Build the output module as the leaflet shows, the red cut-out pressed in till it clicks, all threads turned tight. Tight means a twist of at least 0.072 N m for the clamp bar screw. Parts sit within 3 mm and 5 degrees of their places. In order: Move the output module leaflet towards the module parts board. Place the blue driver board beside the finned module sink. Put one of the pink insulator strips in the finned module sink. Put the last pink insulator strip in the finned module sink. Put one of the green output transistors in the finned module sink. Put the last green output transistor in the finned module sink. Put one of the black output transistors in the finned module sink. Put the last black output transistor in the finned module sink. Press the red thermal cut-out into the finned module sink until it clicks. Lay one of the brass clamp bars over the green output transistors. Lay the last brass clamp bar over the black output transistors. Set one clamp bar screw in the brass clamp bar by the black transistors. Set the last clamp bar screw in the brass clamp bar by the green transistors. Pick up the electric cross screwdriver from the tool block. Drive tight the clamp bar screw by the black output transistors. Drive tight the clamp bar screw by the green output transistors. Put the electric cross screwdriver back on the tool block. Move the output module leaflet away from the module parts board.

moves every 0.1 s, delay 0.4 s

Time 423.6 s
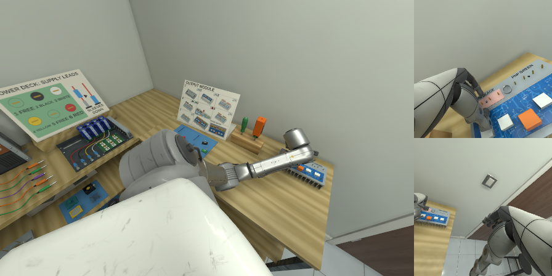C545 R616562274500600500589500545104t509490633i525612635m507613635r489613631e625522183 L613649369507600499440504420021t515476623i517426624m507452570r489454562e515630322 E563545

L450495477m500500506r500501505e465516492
L448498479500501501500r500501503
L448500483500501502500m500500502r500500502
L446500489500502502500m500500501
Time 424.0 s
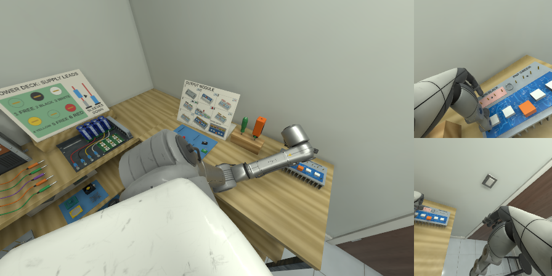C545 R616562274500600500589500545104t509490633i525612635m507613635r489613631e625522183 L605642365508600500439505421020t515475623i517426624m507453573r489455565e510632321 E563545

L445500495m500500501
L444500501499501501500
L445500506499501502500
L445500510500502502500
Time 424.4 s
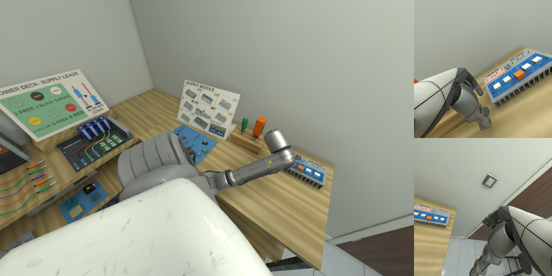C545 R616562275500600500589500545104t509490633i525612635m507613635r489613631e626522183 L584640356507600501438505422018t516473623i517426624m507453579r489456570e494640316 E563545

L446500513e452496502
L447499515500501501500t500499499
L448499517500501501500
L449499519500501501500
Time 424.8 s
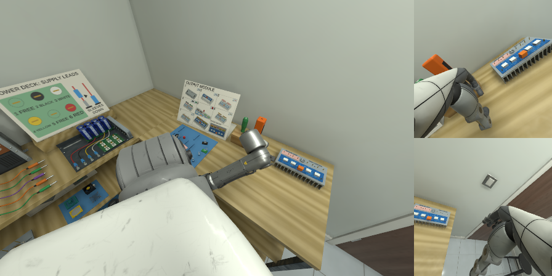C545 R616562275500600500589500545104t509490633i525612635m507613635r489613631e626522183 L560640356506600500436504423018t516473623i517426624m507453580r489456571e474643313 E563545

L450499520500501501500
L449499520501501501500
L449499520501501501500
L449499520501501501500
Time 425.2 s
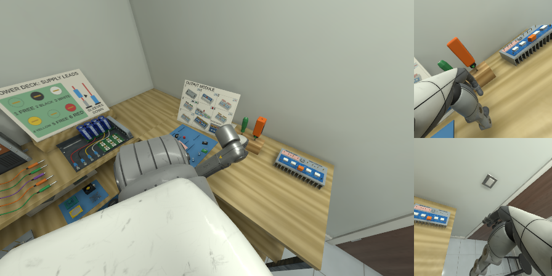C545 R616562275500600500589500545104t509490633i525612635m507613635r489613631e626522183 L538641363505600500434504425017t516472622i517426624m507453580r489456571e453640313 E563545

L449499520500501501500
L449499519500501501500
L450499519501501501500
L450499520501501501500
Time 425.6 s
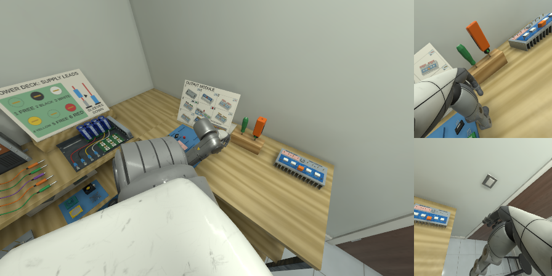C545 R616562275500600500589500545104t509490633i525612635m507613635r489613631e626522183 L516640372504600501433503426017t516472622i517426624m507453580r489456571e433634310 E563545

L449499520
L449500520501501500500e475480493
L450501519501502501500e479482493
L452505518
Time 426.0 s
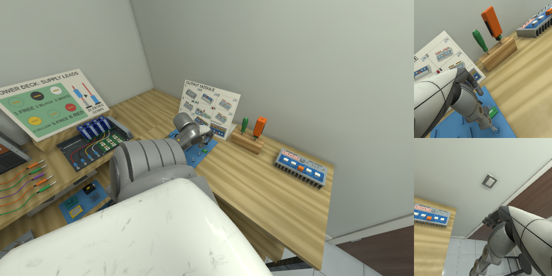C545 R616562275500600500589500545104t509490633i525612635m507613635r489613631e626522183 L494641381503600501431503427017t516472622i517426624m507453580r489456571e417625307 E563545

L455510517500501501500
L465516513
L477521508501501501500
L489520503
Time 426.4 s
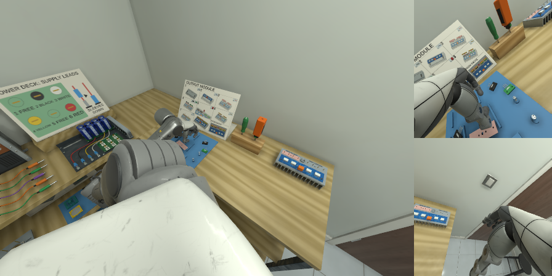C545 R616562275500600500589500545104t509490633i525612635m507613635r489613631e626522183 L472641390503600501429503429017t516472622i517426624m507453580r489456571e405616303 E563545

L497515500
L500508499
hold
hold
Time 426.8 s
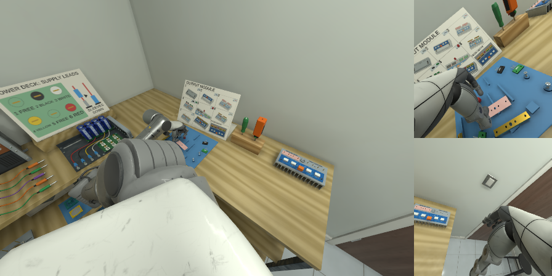C545 R616562275500600500589500545104t509490633i525612635m507613635r489613631e626523183 L457648397502600501428502430017t516472622i517426624m507453580r489456571e401612301 E563545

hold
hold
hold
hold
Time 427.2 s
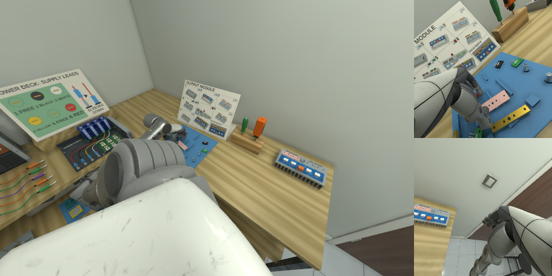C545 R616562275500600500589500545104t509490633i525612635m507613635r489613631e626523183 L456653397501600502428502431017t516472622i517426624m507453580r489456571e402613300 E563545

L501499498
hold
hold
L499498499
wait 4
L500499499
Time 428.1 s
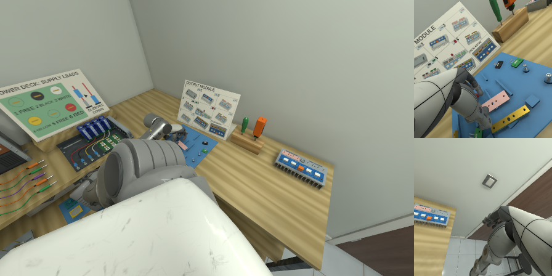C545 R616562275500600500589500545104t509490633i525612635m507613635r489613631e626523183 L457652397501600502428502431017t516472622i517426624m507453580r489456571e402614300 E563545

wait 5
L499507498
L499514497
L500514498
L500511499
L500506499
hold
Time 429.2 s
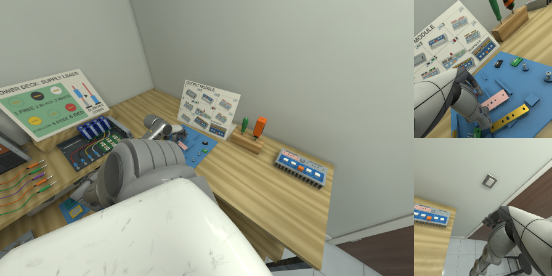C545 R616562275500600500589500545104t509490633i525612635m507613635r489613631e626523183 L457655397501600502428502430017t516472622i517426624m507453580r489456571e402614300 E563545

hold
Lt500499500i500502499
Lt501496501i501506500
Lt501496500
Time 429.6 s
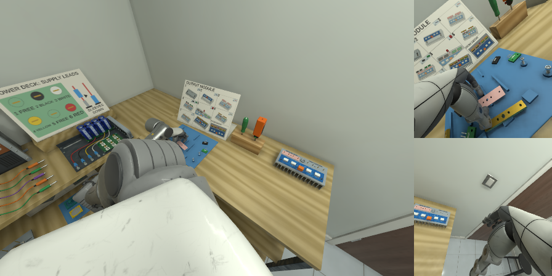C545 R616562275500600500589500545104t509490633i525612635m507613635r489613631e626523183 L457659396501600502428502431017t516472622i517426624m507453580r489456571e404616299 E563545

Lt501495500i501505500
Lt501495500i501505500
Lt500499500i500502500
Lt500496499i500505498m500500499r500500499
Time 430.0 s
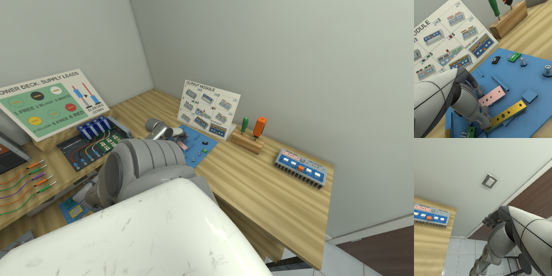C545 R616562275500600500589500545104t509490633i525612635m507613635r489613631e626523183 L457659397501600502428502431013t516470622i518429624m507453580r489456571e404616299 E563545

Lt500495498i500506497m500500496r500500497
Lt501493498i501507497
Lt501493498m500500497r500500497
Lt501493498m500500497r500500497
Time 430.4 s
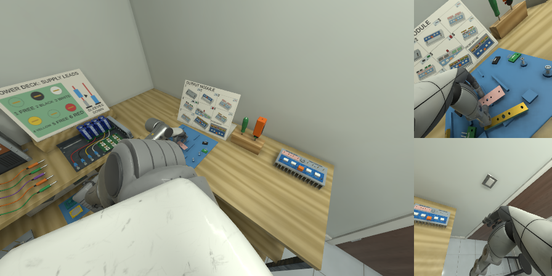C545 R616562275500600500589500545104t509490633i525612635m507613635r489613631e626523183 L457659397501600502428502430010t516468623i518431625m507453580r489456571e404616299 E563545

Lt501493498m500500497r500500497
hold
Lt501493498m500500497r500499497
hold
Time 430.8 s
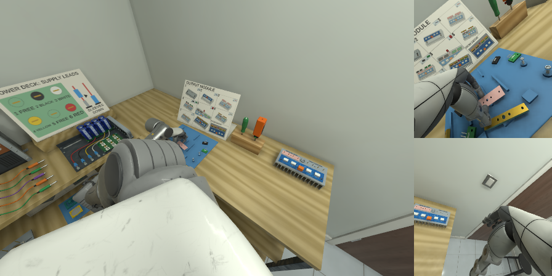C545 R616562275500600500589500545104t509490633i525612635m507613635r489613631e626523183 L457659397501600502428502430010t516469623i518432624m507453576r489456567e404616299 E563545

L499497499
L499493499t501493498m500499498r500499499
L500489499e500500502
L500486499
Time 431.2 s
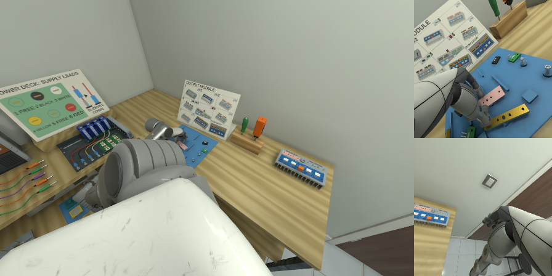C545 R616562275500600500589500545104t509490633i525612635m507613635r489613631e626523183 L457659397501600502428502430011t516469623i518432624m507453572r489455564e404616299 E563545

L502482498
L505475497499499499500
L512470494
L525472489
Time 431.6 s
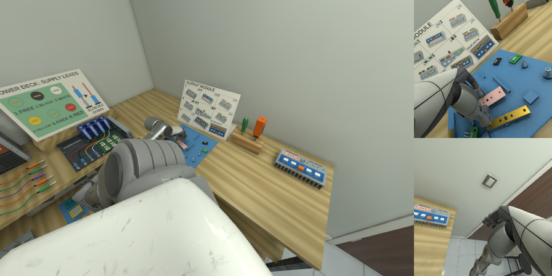C545 R616562275500600500589500545104t509490633i525612635m507613635r489613631e626522183 L457656397501600502428502430011t516469623i518432624m507452570r489454562e404615299 E563545

L536477485500499500500
L542485483
L544492482500499499500
L545497481499499499500e524520508
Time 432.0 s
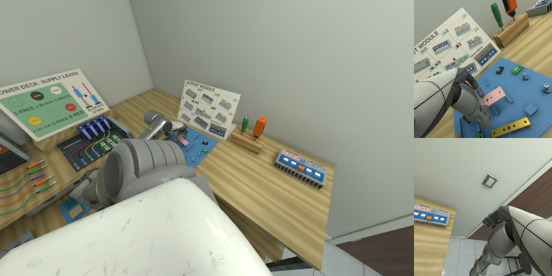C545 R616562275500600500589500545104t509490633i525612635m507613635r489613631e626522183 L461645395502600501429502430011t516469623i518432624m507452569r489454562e402613301 E563545

L544498481
L544499481500499500500
L545499481500499499500
L545498481499499499500
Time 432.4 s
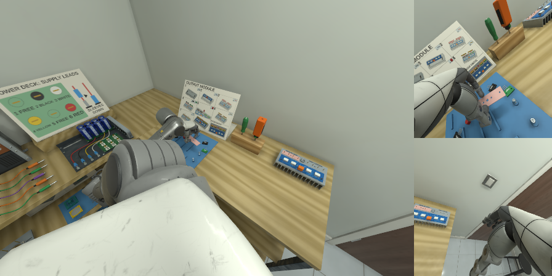C545 R616562275500600500589500545104t509490633i525612635m507613635r489613631e626522183 L479640388502600501430502428011t516469623i518432624m507452569r489454562e407617305 E563545

L545498481
L545499482
L545499482500499499500
L545499482
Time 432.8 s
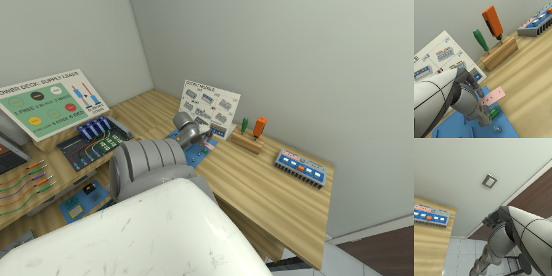C545 R616562275500600500589500545104t509490633i525612635m507613635r489613631e626522183 L499640380503600501431502427011t516469623i518432624m507452569r489454562e418625308 E563545

L545498482500499499500
L545498484
L546499485499499500500
L546499485
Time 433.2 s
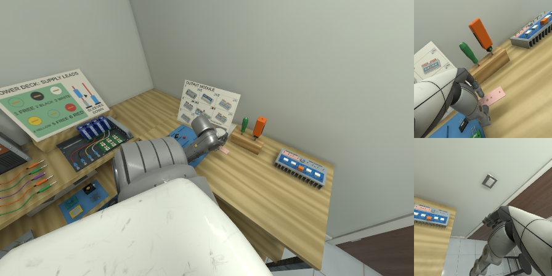C545 R616562275500600500589500545104t509490633i525612635m507613635r489613631e626522183 L518640373503600500433502426011t516469623i518432624m507452569r489454562e432632313 E563545

L546498486500499499500
L546498487500499499500
L546499488
L547499489500499499500
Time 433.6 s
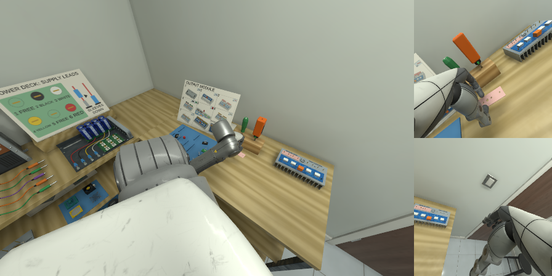C545 R616562275500600500589500545104t509490633i525612635m507613635r489613631e626522183 L538640366503600500434502425011t516469623i518432624m507452569r489454562e450637318 E563545

L547498490
L547498491500499499500
L547499492
L547499492500499499500
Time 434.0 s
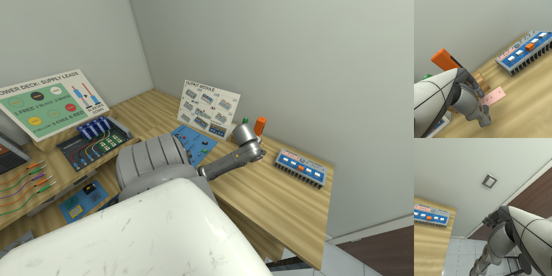C545 R616562275500600500589500545104t509490633i525612635m507613635r489613631e626522183 L559640361503600499435502424011t516469623i518432624m507452569r489454562e469640320 E563545

L546498493
L546498494500499499500
L547499495
L547499495500499499500
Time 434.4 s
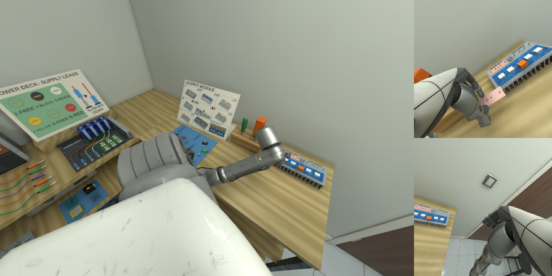C545 R616562275500600500589500545104t509490633i525612635m507613635r489613631e626522183 L579640358504600499436502423011t516469623i518432624m507452569r489454562e488639321 E563545

L547498495
L547498495500499499500e538482501
L547499494e533478510
L546500495500499498500e532476510
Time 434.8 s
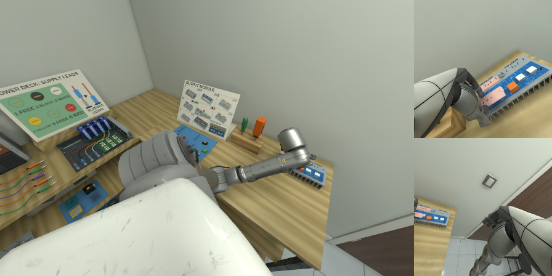C545 R616562275500600500589500545104t509490633i525612635m507613635r489613631e625522183 L600640355504600499437502422011t516469623i518432624m507452569r489454562e506635320 E563545

L542502496e531478502
L536504496e527480502
L527506497500499499500e518482507
L513509499e508490506
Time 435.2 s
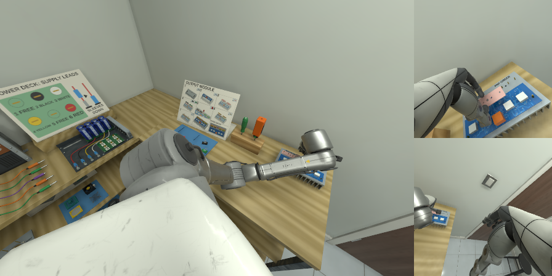C545 R616562275500600500589500545104t509490633i525612635m507613635r489613631e625522183 L621639353504600499438502421011t516469623i518432624m507452569r489454562e521627322 E563545

L503510500
L498506500
L498501500
hold
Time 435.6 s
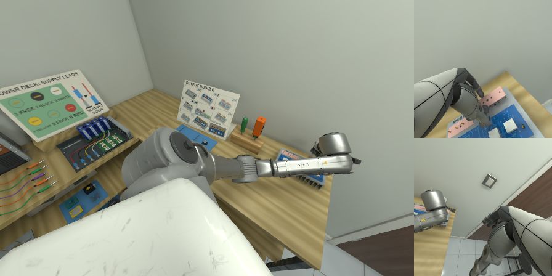C545 R615562274500600500589500545104t509490633i525612635m507613635r489613631e625522183 L636642352505600499440502420011t516469623i518432624m507452569r489454562e532618323 E563545

hold
hold
hold
L498499500
hold
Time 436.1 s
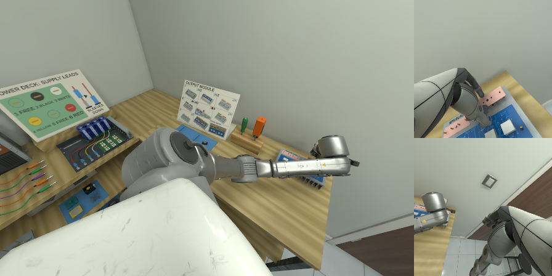C545 R616562274500600500589500545104t509490633i525612635m507613635r489613631e625522183 L636644352505600499440502420011t516469623i518432624m507452569r489454562e532618324 E563545

hold
L499499500
hold
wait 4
L499502498501499502500
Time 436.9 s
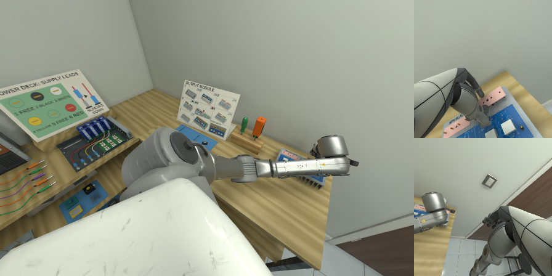C545 R615562274500600500589500545104t509490633i525612635m507613635r489613631e625522183 L636644352505600499440502420011t516469623i518432624m507452569r489454562e532618324 E563545

L499505497501499503500
L500505497t500493498
L500504498500500501500t500493498
L499502499t500493498i501506498
L499501500t500493498
L499501500t500493498
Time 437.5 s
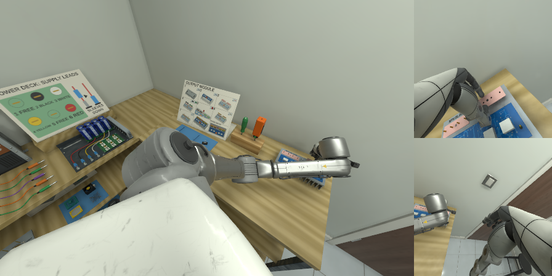C545 R616562274500600500589500545104t509490633i525612635m507613635r489613631e625522183 L636646352503600499440501420011t516469623i518432624m507452569r489454562e533618323 E563545

L499502500t500493498
L499502499t500493498
L498502499t500493498i501507497
L498502500t500493498
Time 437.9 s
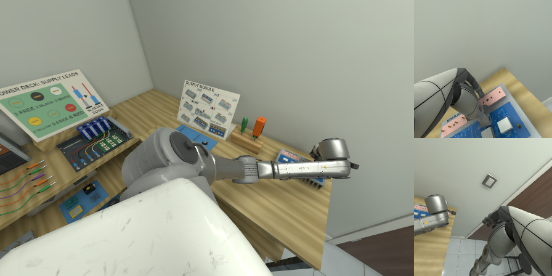C545 R615562274500600500589500545104t509490633i525612635m507613635r489613631e625522183 L636648351502600499440501420011t517468623i518431625m507452569r489454562e533618323 E563545

L499502500t500493498
L499503500t500493498
L499502500t500493498
L499501500t500493498
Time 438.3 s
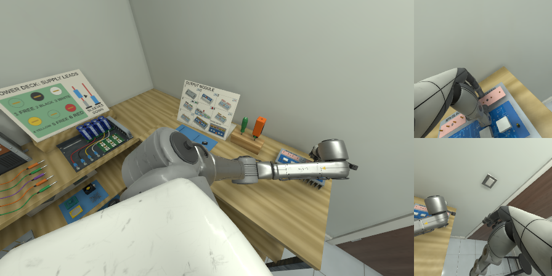C545 R615562274500600500589500545104t509490633i525612635m507613635r489613631e625522183 L636649351502600499440501420011t517468623i518431625m507452569r489454562e533618322 E563545

Lt500493498
L499499499t500493498
Lt500493498
Lt500495498i501505498
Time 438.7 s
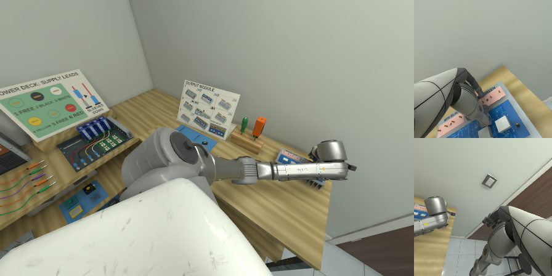C545 R616562274500600500589500545104t509490633i525612635m507613635r489613631e625522183 L636650352502600499440501420011t517468623i518431625m507452569r489454562e533618322 E563545

Lt500498499i500502499
Lt500501500i500499500
hold
Lt500502500i500499500
Li500498500
Lt499505500i499497500
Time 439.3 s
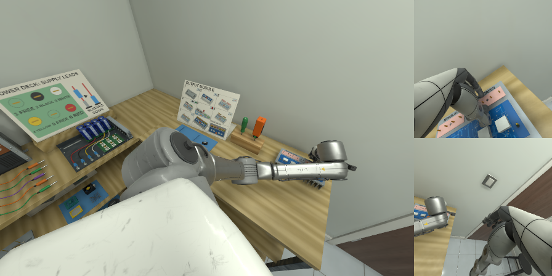C545 R616562274500600500589500545104t509490633i525612635m507613635r489613631e625522183 L636650351502600499440501420011t517468622i518431625m507452569r489454562e533618322 E563545

hold
Lt499505501i500498500
Lt499505501
hold
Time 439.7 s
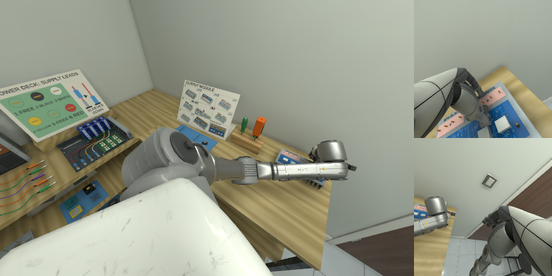C545 R615562274500600500589500545104t509490633i525612635m507613635r489613631e625522183 L636650351502600499440501420012t516469622i518429625m507452569r489454562e533618322 E563545

Lt499505500
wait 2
L498497499
L498488499
L495478500501502500500t500500501
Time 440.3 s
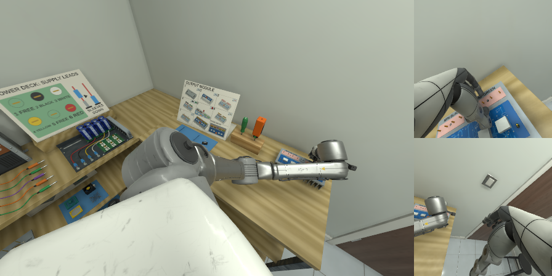C545 R615562274500600500589500545104t509490633i525612635m507613635r489613631e625522183 L636650351502600499440501420018t516473623i518427625m507452569r489454562e533618322 E563545

L479476500501508500500t501496500m500501505r500501504
L460481500500513500500i500501499m500500506r500501506
L448489501500515500500t501496499m500500507r500502507e454519521
L445494501500516500500m500500506
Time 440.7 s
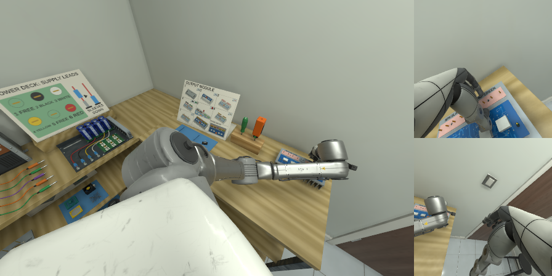C545 R616562274500600500589500545104t509490633i525612635m507613635r489613631e625522183 L636648351502600499440501420021t515476623i518427625m507452569r489454562e533618322 E563545

L444498501500517501500m500501504r500501503
L444500501499517501500
L444500500499517501500m500500501
L443500500500517500500
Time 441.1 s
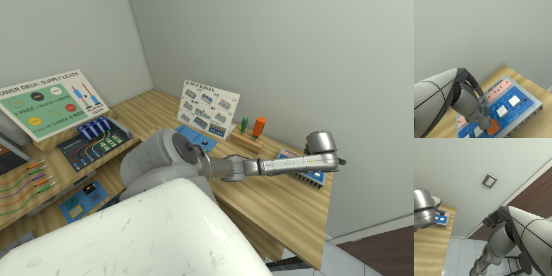C545 R615562274500600500589500545104t509490633i525612635m507613635r489613631e625522183 L621640351503600500428502431016t516472623i518428624m507452576r489456568e519624329 E563545

L443499500500517500500
L443499501499517501500
L444500502499517501500
L444500503500516501500
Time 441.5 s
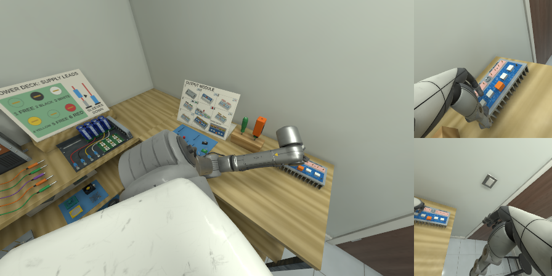C545 R616562274500600500589500545104t509490633i525612635m507613635r489613631e625522183 L598640352502600500413502451015t516471622i518428624m507453580r489457571e496629335 E563545

L444499504500516501500
L444499506499517500500
L444500508499517500500
L445499510500517500500
